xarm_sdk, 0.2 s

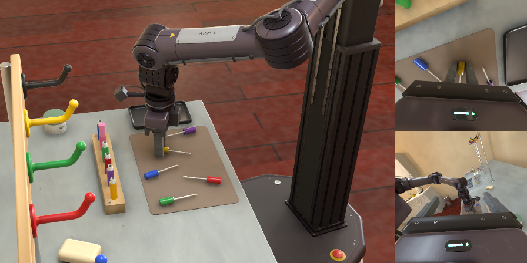R 510 -146 1136, 6 100 -7, 92 -8 -39, 110. L 482 139 795, -1 -1 -100, -55 -83 1, 22. Camera 924 1292 1724, -34 -74 -58, -91 40 3
right.set_servo_cartesian([509.7, -146.1, 1136.1, -100.0, -66.4, 5.9])
right.set_gripper_position(850)
left.set_servo_cartesian([481.9, 139.5, 795.3, 179.4, 0.2, -33.4])
left.set_gripper_position(166)

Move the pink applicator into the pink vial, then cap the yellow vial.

right.set_servo_cartesian([509.9, -146.3, 1136.0, -100.1, -66.4, 6.0])
left.set_servo_cartesian([481.7, 139.3, 795.2, 179.4, 0.3, -33.4])
left.set_gripper_position(2)
